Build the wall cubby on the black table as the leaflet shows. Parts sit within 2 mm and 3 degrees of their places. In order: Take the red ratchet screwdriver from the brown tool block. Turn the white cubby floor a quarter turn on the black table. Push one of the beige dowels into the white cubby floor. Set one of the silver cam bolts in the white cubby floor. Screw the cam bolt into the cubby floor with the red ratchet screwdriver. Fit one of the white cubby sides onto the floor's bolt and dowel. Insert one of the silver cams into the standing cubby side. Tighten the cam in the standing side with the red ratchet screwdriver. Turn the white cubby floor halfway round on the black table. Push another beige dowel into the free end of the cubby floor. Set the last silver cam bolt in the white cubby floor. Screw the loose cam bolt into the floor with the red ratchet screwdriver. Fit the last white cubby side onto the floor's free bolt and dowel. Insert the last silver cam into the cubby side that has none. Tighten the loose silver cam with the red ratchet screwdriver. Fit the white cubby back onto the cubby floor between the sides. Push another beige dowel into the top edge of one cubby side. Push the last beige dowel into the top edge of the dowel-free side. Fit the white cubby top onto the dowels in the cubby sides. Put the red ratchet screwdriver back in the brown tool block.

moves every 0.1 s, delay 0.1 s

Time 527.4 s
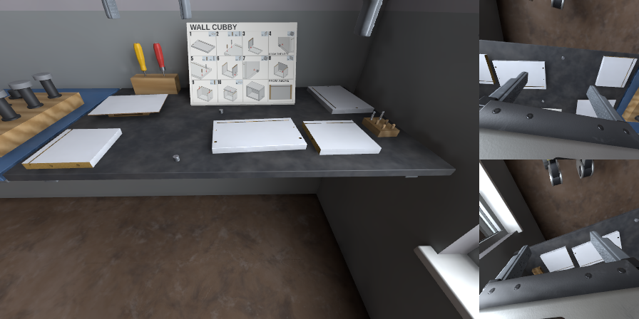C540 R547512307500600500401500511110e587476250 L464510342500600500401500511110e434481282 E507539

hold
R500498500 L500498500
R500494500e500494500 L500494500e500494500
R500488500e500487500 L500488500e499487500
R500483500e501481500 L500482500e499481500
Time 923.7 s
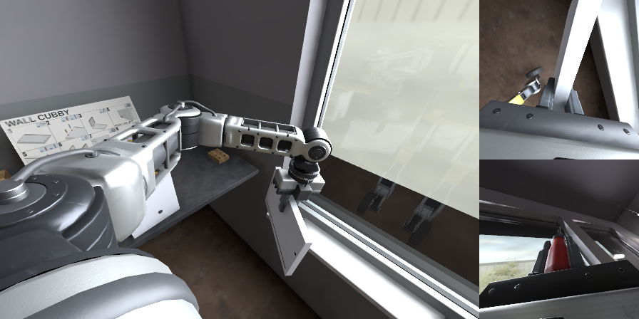C536 R594548221537410477513530406027e537612173 L532614340486599502598514512018e469550342 E546535

L516504487499494491500
hold
hold
hold
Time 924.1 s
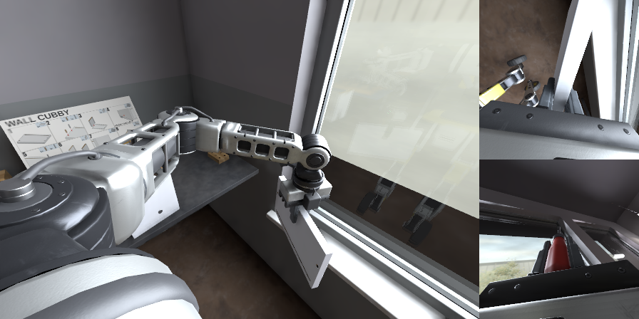C536 R594548221537410477513530406027e537612173 L540616334502600499597498522018e467553341 E546535

hold
hold
L499500500
hold
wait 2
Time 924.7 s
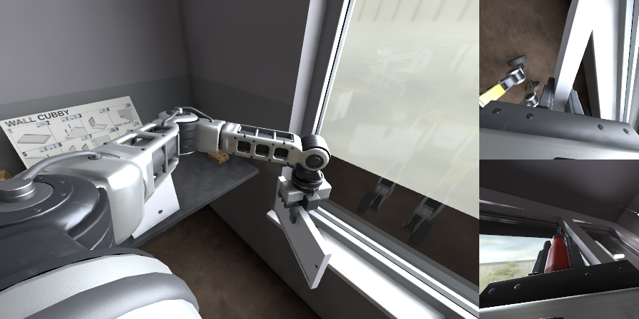C536 R594548221537410477513530406027e537612173 L540617334502600499597498522018e467554341 E546535

B499500501
B494500508
B483500522
B470499539
R497499499 L497497499 B459498553
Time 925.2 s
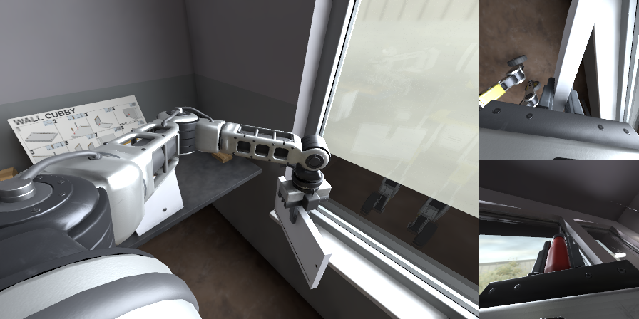C536 R594548221537410477513530406026e536612173 L539617334502600498597499522018e466553341 E545535

B451497563
R500499500 B446497569
L499498500 B445496572
B446496571
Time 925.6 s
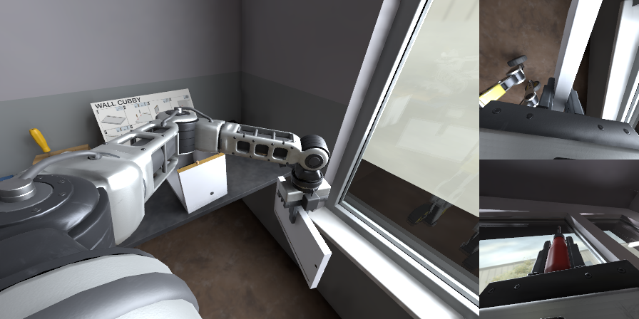C536 R594548221537410477513530406026e536613172 L539617334502600499597498522018e461553338 E546535

B450497565
L501498499 B457498556
B467498544
L502499500 B478499529
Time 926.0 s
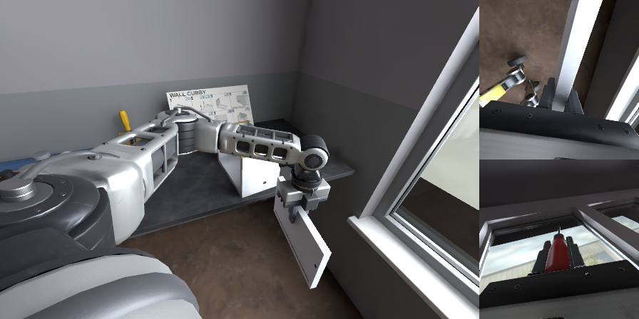C536 R594548221537410476513530406026e538613174 L539616334502600499597498522018e467554342 E546535

R501501499 B491500512
L503499500
hold
hold
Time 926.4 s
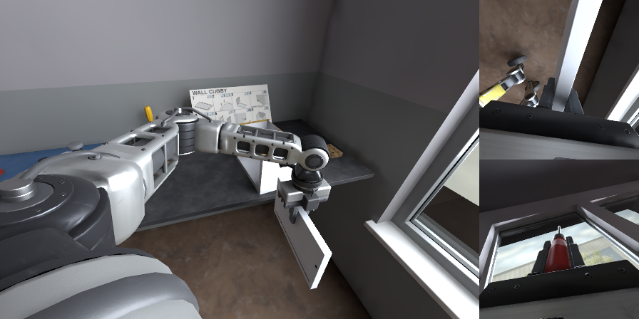C536 R594548221537410477513530406026e537612173 L540617334502600499597498522018e467554341 E546535

hold
L499498500
hold
hold
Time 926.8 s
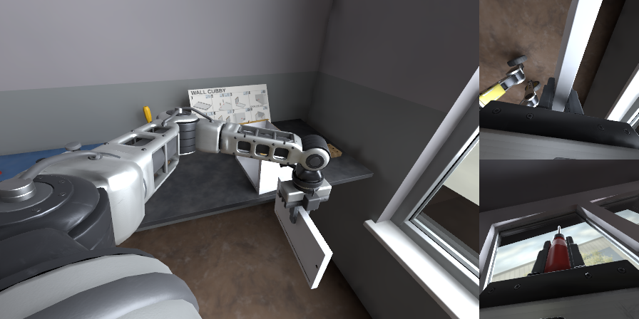C536 R594548221537410477513530406026e537612173 L540616334502600499597498522018e467554341 E546535

hold
L507484501504497495500
L515468503508493488500
L524451507513490482500
L530444513517489478500
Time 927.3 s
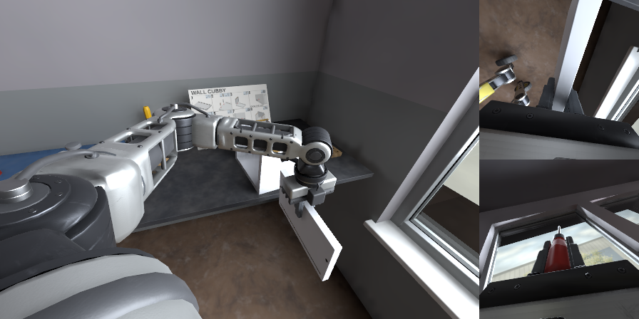C536 R594548221537410477513530406026e537612173 L543610334510599505596489527018e466552342 E546535

L534440521520489474500
L534443529521491472500
L528449540522494470500
L521458550521497469500
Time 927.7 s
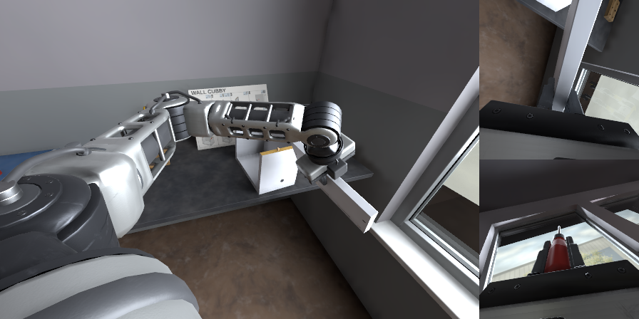C536 R594548221537410477513530406026e537612173 L558584345545580539576443530018e464546342 E546535

L508471554517500472500e466507497
L496483553514502476500e460507495
L486493550510504480500e457508492
L479500547507505482500e460507490
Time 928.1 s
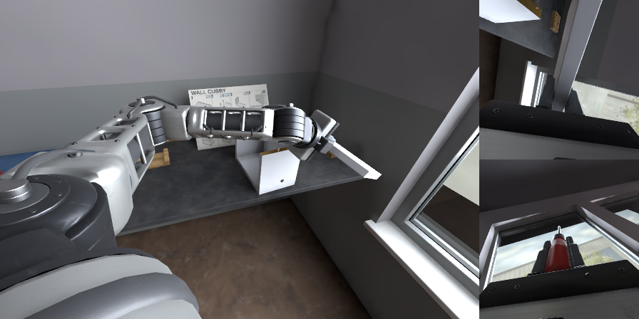C536 R594548221537410477514530406026e537612173 L560573367570546554548413513018e451548341 E546535

L474503546506506484500
L470506544504506486500
L466507542503505487500
L465509539502505488500
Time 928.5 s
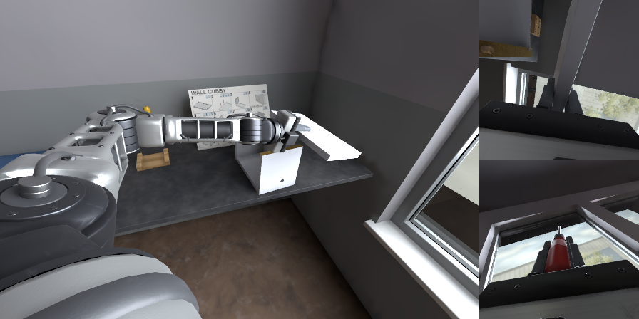C536 R594548221537410477514530406026e537612173 L549575386583525549527404503018e437551337 E546535

L462511538501505489500
L459511539501505489500
L457511540501504489500
L458510538500504489500
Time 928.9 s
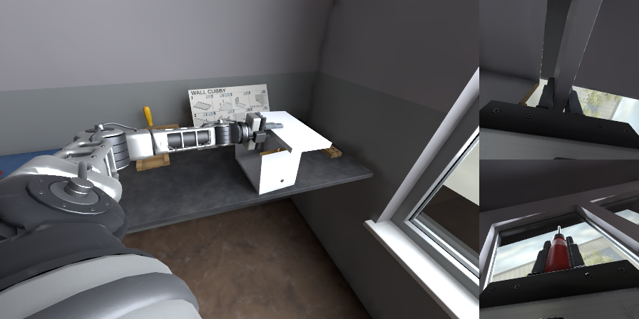C536 R594548221537410477514530406026e537612173 L532581402590511542512401500018e430559332 E546535

L463508531500503491500
L471506524500502493500
L485502513500501495500
L496499504
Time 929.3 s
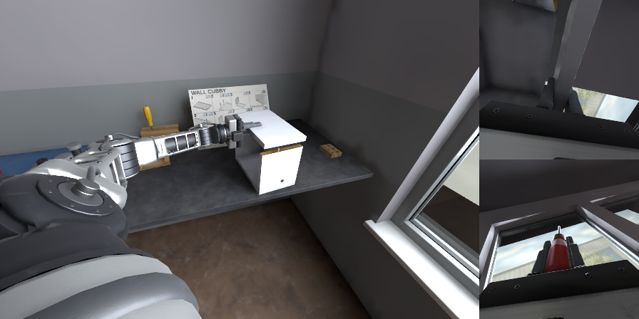C536 R594548221537410477514530406026e537612173 L518585413592502538502400500018e433565331 E546535

hold
L500497499501500499500
hold
L500499500
L501504500
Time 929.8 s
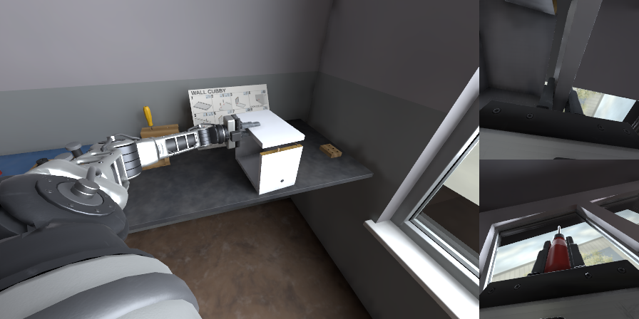C536 R594548221537410477513530406026e537612173 L517585414593500538500400500018e434566332 E546535

L501509500501501499500
L501509500
L501506501501500499500
L500503500
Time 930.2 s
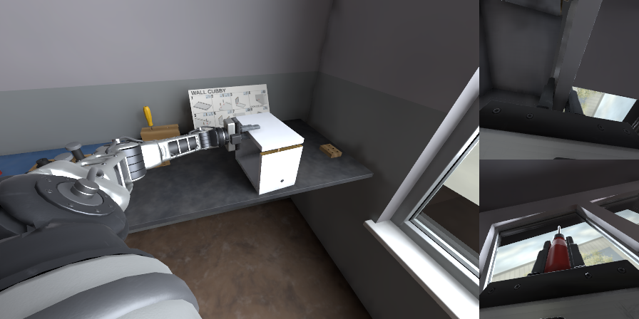C536 R594548221537410477513530406026e537612173 L517589415593500537500400500018e436567332 E546535

L500503500
L500503500
L500504500
hold
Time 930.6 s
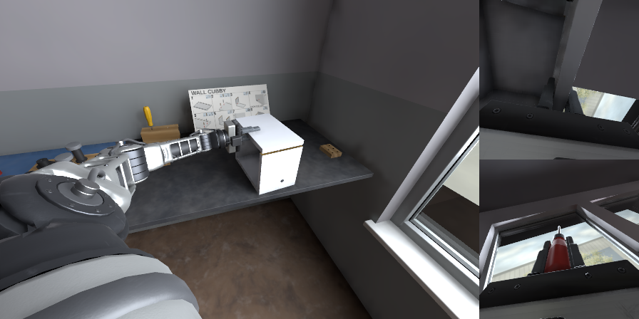C536 R594548221537410477513530406026e537612173 L518590415593499537499400499018e438569332 E546535

L500503500
L500503500
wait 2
L500501500
L500501500500500501528
L500500499
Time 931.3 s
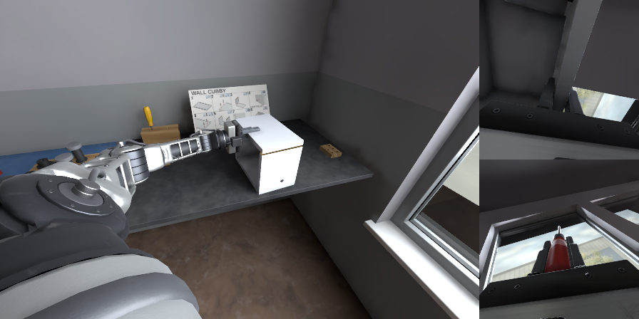C536 R594548221537410477513530406026e537612173 L517591415593499537499400500018e438569332 E546535

hold
hold
L498500500
L488501496
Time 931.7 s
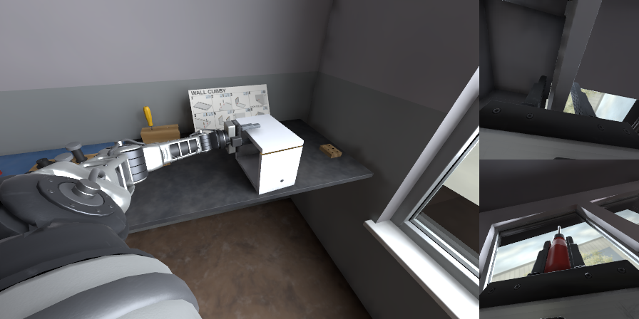C536 R594548221537410477513530406026e537612173 L517591415593500538500400500046e437569332 E546535

L477500491
L469500488
L467500487
L469498488
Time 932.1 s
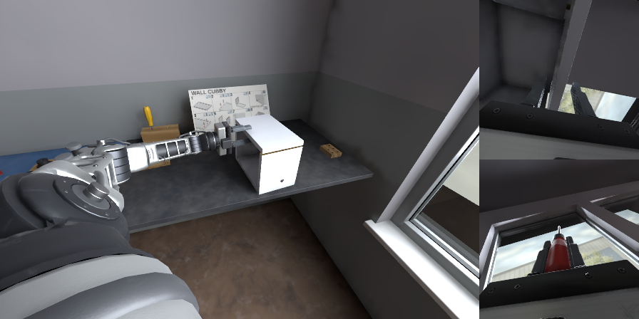C536 R594548221537410477513530406026e537612173 L509591411593500538500400500046e430566329 E546535

L475495490
L486496495
L496498498
hold
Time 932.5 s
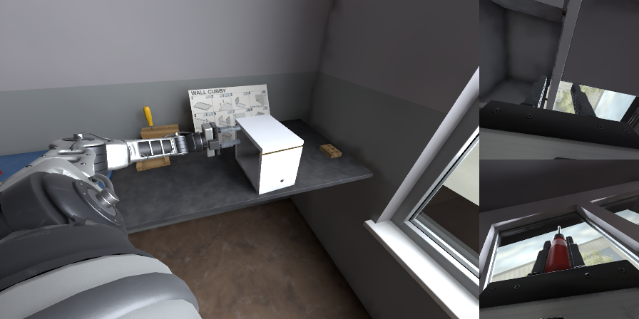C536 R594548221537410477514530406026e537612173 L499589407593500538500400500046e421561326 E546535

hold
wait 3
L501500501
hold
hold
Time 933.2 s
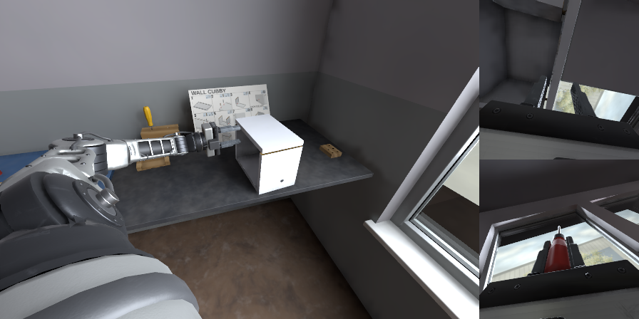C536 R594548221537410477514530406026e537612173 L499589407593500537500400500046e421561326 E546535

hold
B503500502
B511500509
B522500519
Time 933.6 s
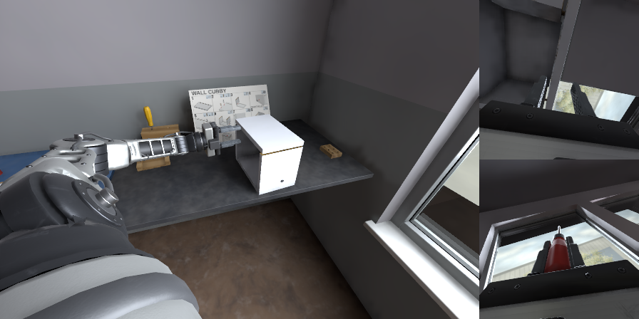C536 R594548221537410477514530406026e537612173 L499589407593500537500400499046e422561326 E546535

B534501528
R501500502 L499501501 B544502537
B553502544
B560502551
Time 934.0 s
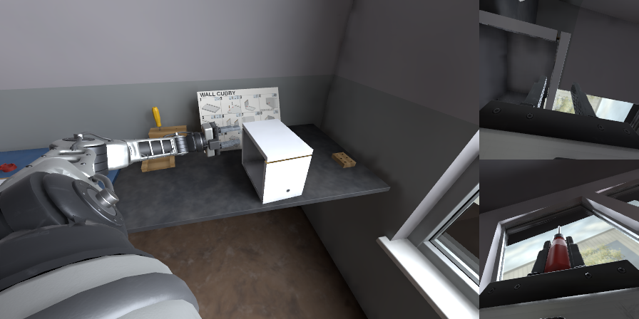C536 R594548221537410477514530406026e534612171 L499589407593500538500400499046e421561325 E546535

B564503554
B567504557
L499500500 B567504557
B565503556
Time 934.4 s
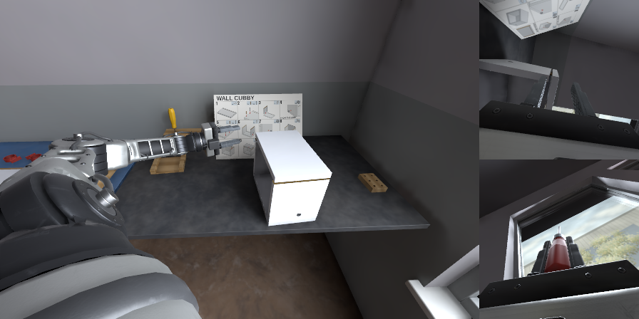C536 R594548221537410477513530406026e533613170 L499589407593500537500400500046e421561325 E546535

L500500500 B561503552
B555503547
B548502540
B538501532
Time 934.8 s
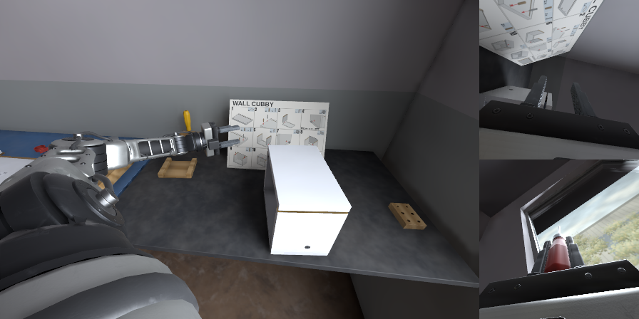C536 R594548221537410477513530406026e537613173 L498589407593500537500400500046e421561326 E546535

L500499499 B527500523
L500499499 B516500514
R499499498 L501499499
hold
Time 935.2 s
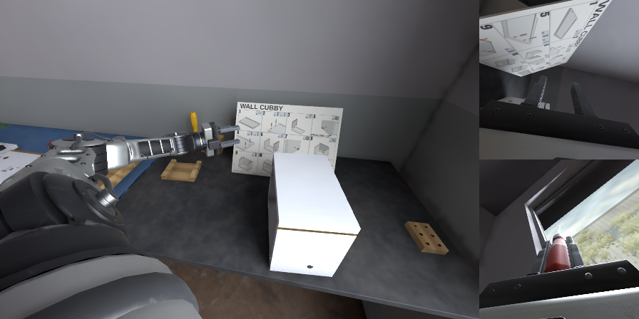C536 R594548221537410477513530406026e537612173 L499589407593500537500400500046e421561325 E546535

hold
hold
hold
hold
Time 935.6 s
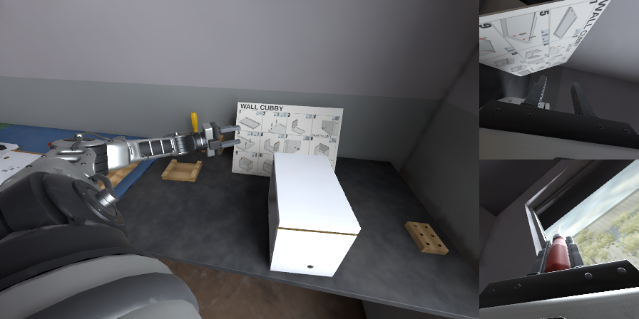C536 R594548221537410477513530406026e537612173 L499589407593500537500400500046e421561326 E546535

hold
L515493490500506499500
L532485479500513498460
L545478468499518499460
L550475461499522500460
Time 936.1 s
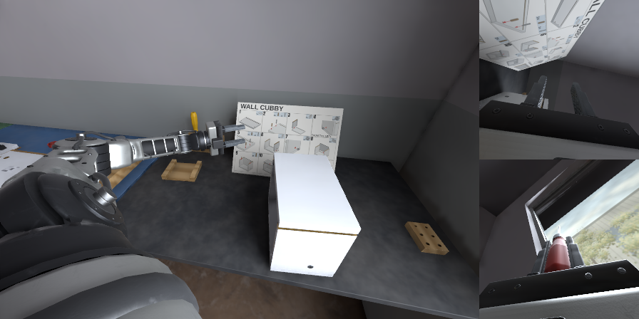C536 R594548221537410477513530406026e537612173 L506586403596498529498400500046e423562327 E546535

L551473456500525502484
L549474452501526505500
L545476449501527510500
L542479446502528514500
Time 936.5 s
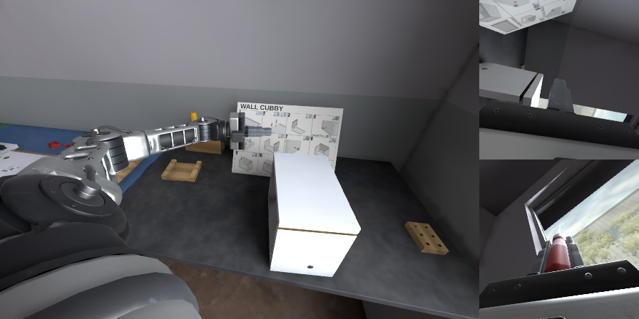C536 R594548221537410477513530406026e537612173 L527575385600501495501400500000e430561331 E546535

L537482443503528518500
L531485439504527523500
L523490438507526528500
L516495439509524531500
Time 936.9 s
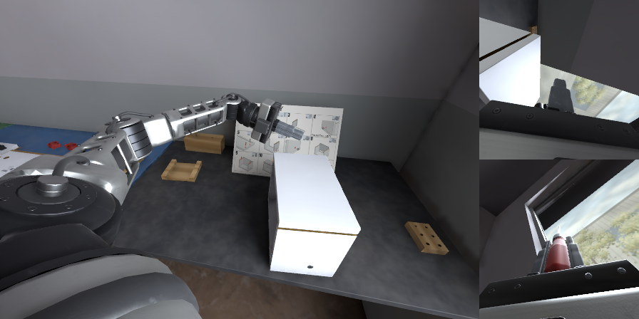C536 R594548221537410477513530406026e537612173 L543567361586527457526404491000e442555338 E546535

L508503442512521533500
L501509446516517534500e534472507
L494515451521514534500
L488520456526510532500
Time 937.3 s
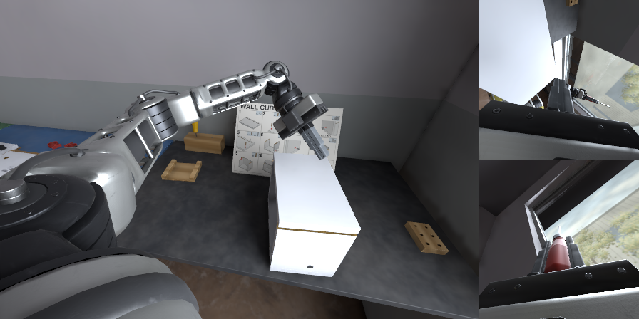C536 R594548221537410477513530406026e537612173 L548568336546568443560429463000e456545342 E546535

L484527460531506527500
L481529465534503521500
L482525473530500514500
L487518481524498507500
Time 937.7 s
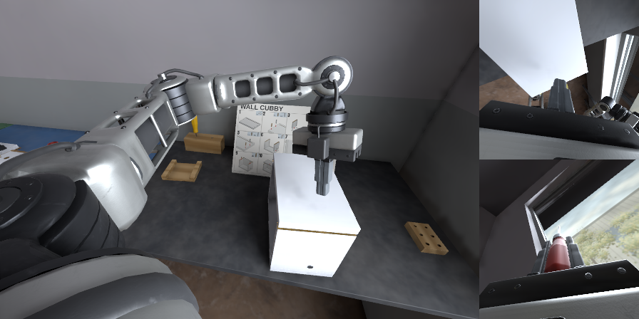C536 R594549221537410477513530406026e537612173 L543577321510595472574474438000e468536343 E546535

L493510490513499502500
hold
L499500500500500500500
L500500500
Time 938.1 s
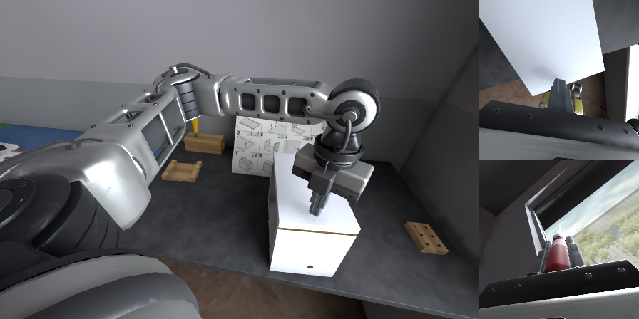C536 R594549221537410477513530406026e537612173 L538584314501600500576500435000e472534342 E546535

L500502500
L500508500
L500515500
L500517500
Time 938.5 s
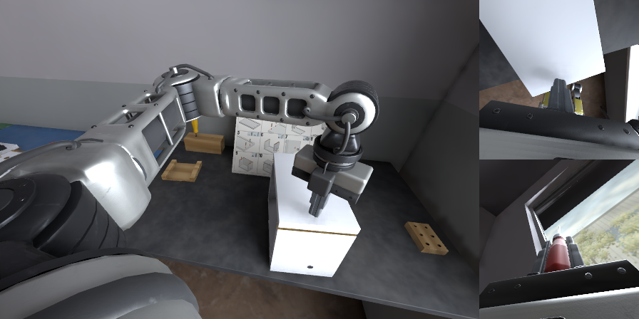C536 R594549221537410477514530406026e537612173 L538585314501600500576500435000e472535342 E546535

L500515500
L500514500
L500517500500500501500
L500520500
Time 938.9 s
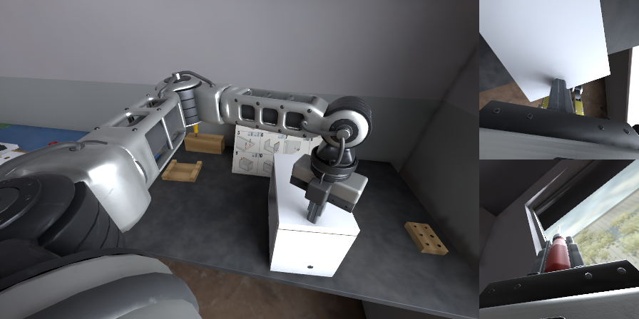C536 R594549221537410476514530406026e537612173 L539590314501600501576500435000e472537343 E546535

L500524500
L500525500
hold
hold
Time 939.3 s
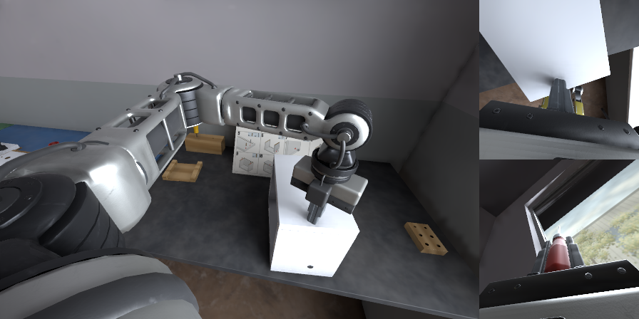C536 R594549221537410476514530406026e538613174 L539590314501600501576500435000e473538343 E546535

L500513500
L500501502
L501491513
L503482527
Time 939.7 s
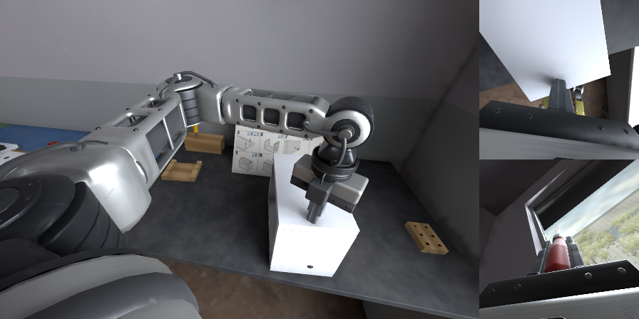C536 R594548221537410477514530406026e537612173 L538589314499600500576501435000e472537342 E546535

L504484542
L505493554e490496501
L506499560e495496500
L506501561
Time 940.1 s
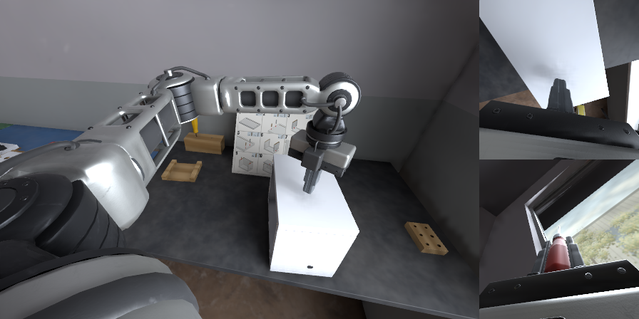C536 R594549221537410477513530406026e537613173 L540585334500600500576500435000e469536342 E546535

L506500560
L506500559
L506502555
L506504548
